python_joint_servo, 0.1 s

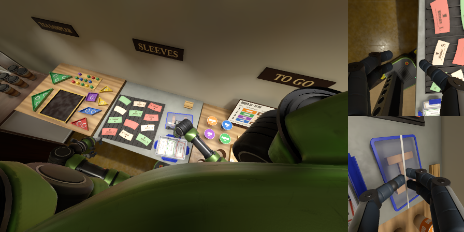R joints -27 -24 117 10 -84 48, 379 -101 126, 65 -6 -76, 68 -42 61, 0, tips 0 -8 145, 12 6 146, -12 6 146. L joints 54 -16 128 40 -101 98, 314 421 217, 9 13 -99, 80 -61 -1, 45, tips 0 32 145, 12 -31 146, -12 -30 147. Torso joints 831. Base. Camera 89 -13 954, 40 -9 -91, -23 -97 0
right.servo_j([-0.473, -0.418, 2.050, 0.173, -1.473, 0.840])
right.gripper.move(0.000)
right.move_thumb(0.000, -0.008, 0.145)
right.move_index(0.012, 0.006, 0.146)
right.move_middle(-0.012, 0.006, 0.146)
left.servo_j([0.935, -0.274, 2.239, 0.706, -1.764, 1.712])
left.gripper.move(0.045)
left.move_thumb(0.000, 0.032, 0.145)
left.move_index(0.012, -0.031, 0.146)
left.move_middle(-0.012, -0.030, 0.147)
torso.move(0.831)
base.move(0.000, 0.000, 0.000)

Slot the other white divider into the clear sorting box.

right.servo_j([-0.597, -0.416, 2.096, 0.264, -1.394, 1.414])
right.move_thumb(0.000, 0.000, 0.140)
right.move_index(0.012, -0.001, 0.142)
right.move_middle(-0.012, -0.001, 0.142)
left.move_thumb(0.000, 0.033, 0.145)
left.move_index(0.012, -0.031, 0.147)
left.move_middle(-0.012, -0.031, 0.147)
